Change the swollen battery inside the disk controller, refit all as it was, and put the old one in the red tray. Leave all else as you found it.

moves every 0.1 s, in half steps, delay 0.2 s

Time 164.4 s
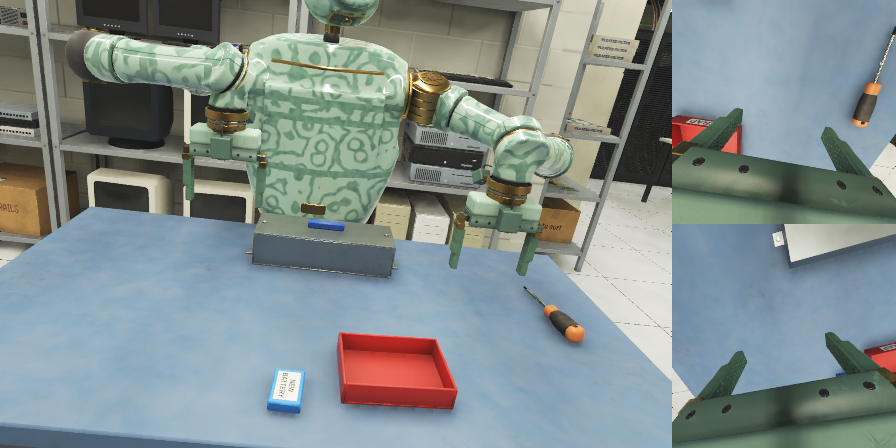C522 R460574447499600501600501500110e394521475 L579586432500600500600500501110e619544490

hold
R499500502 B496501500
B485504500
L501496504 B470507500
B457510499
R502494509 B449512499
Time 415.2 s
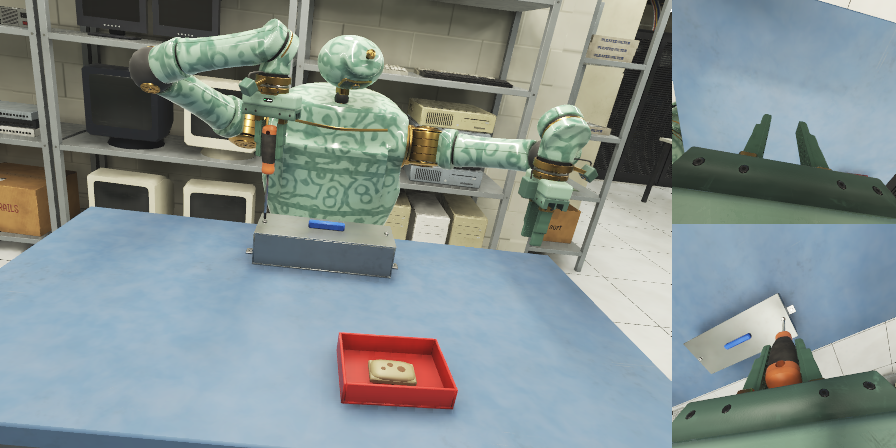C522 R474562491500600500400500502031e407526511 L610582464500600500499500400036e637552526

R496498501500390500500
R496498499498390499500
R498498499498392499500
R498500499499392502500
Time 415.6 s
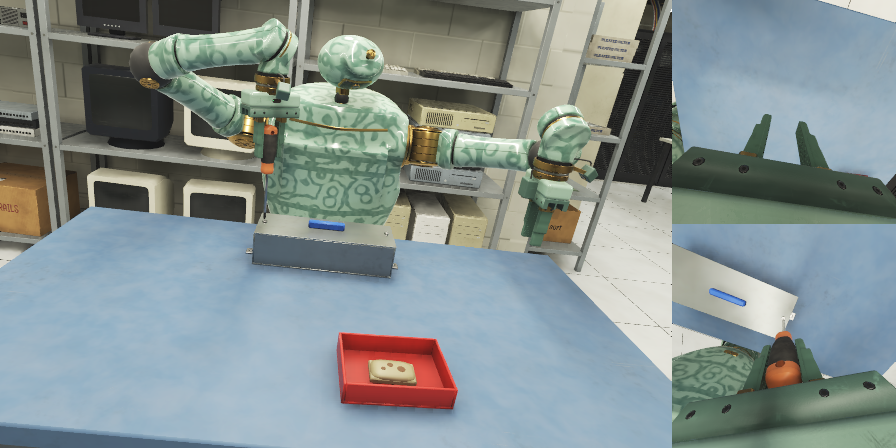C522 R473562490500600500431500427031e406525513 L610582464500600500499500400036e637552526

R499500498499390502500
R499498498500390500500
R501498498500392500500
R501498498499392502500
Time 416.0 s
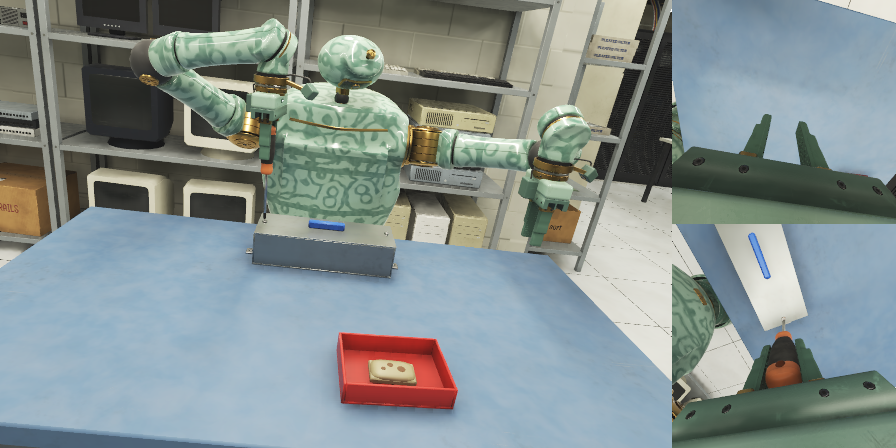C522 R473562489500600500508500400031e406523514 L610582464500600500499500400036e637552526

R502498499498390501500
R502498499500390500500
R502498499500392500500
R502498499499390502500
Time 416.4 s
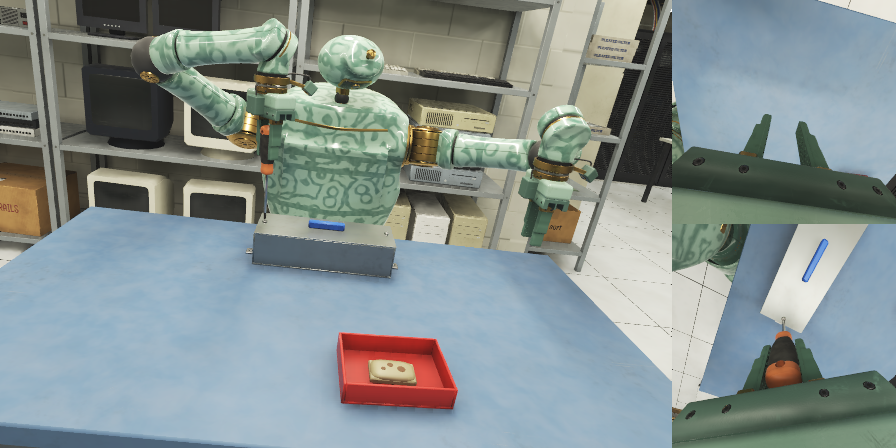C522 R473562489500600500585500447031e407522515 L610582464500600500499500400036e637552526

R504498501499390502500
R504500501500398500500
R502506501500438500500
R499512502500486500500
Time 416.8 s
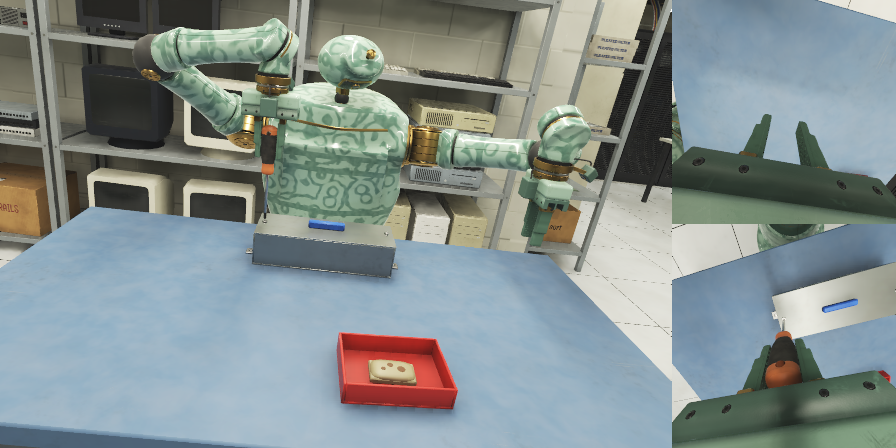C522 R474562488500600500599500516031e408521515 L610582464500600500499500400036e637552526

R498508501500542500500
R498502501500588500500
R496502501500608500500
R495502503500610500500
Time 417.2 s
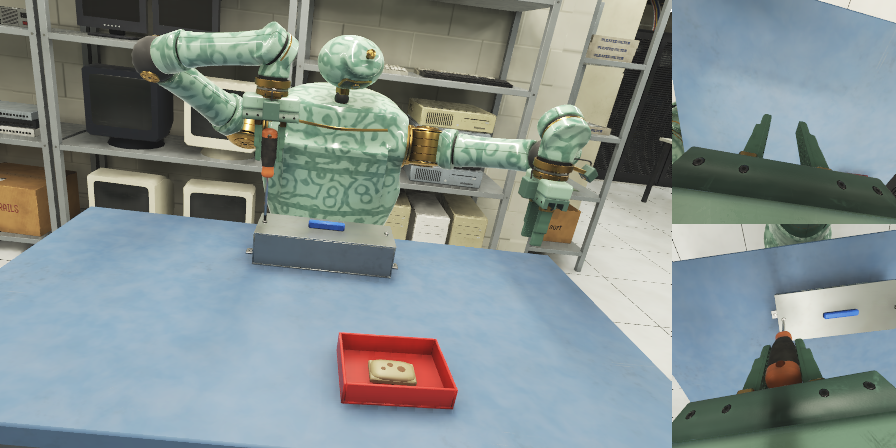C522 R473564489500600500598500481031e407522514 L610582464500600500499500400036e637552526

R495502503500610500500
R497502503500610500500
R497502503500610500500
R496502505500612500500
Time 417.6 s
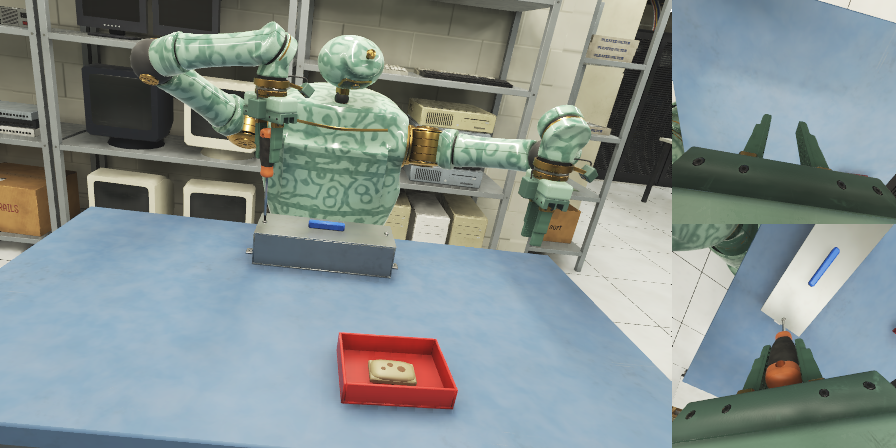C522 R473564489500600500560500420031e406523514 L610582464500600500499500400036e637552526

R498502506500610500500
R498502506500610500500e500500500
R499502504502612501500
R501502504502612501500
